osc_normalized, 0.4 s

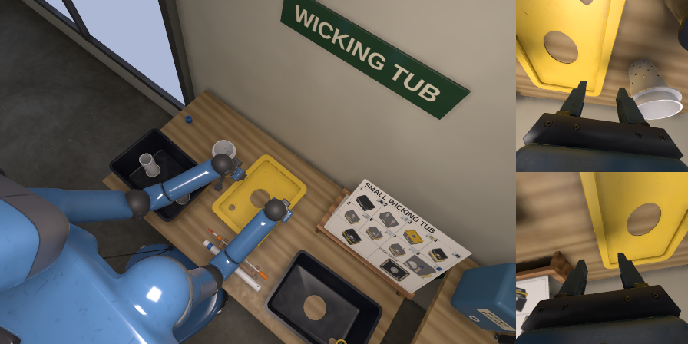R 525 -365 851, 36 -10 -93, 28 96 0, 56. L 594 -126 852, 36 -11 -93, 28 96 0, 56. Base. Camera 129 -358 2045, 39 12 -91, 43 -90 6

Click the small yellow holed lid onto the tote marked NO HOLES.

[0.001, 0.001, -0.145, 0.000, 0.000, 0.000, -0.20, 0.002, 0.001, -0.148, 0.000, 0.000, 0.000, -0.18, 0.000, 0.000, 0.000]
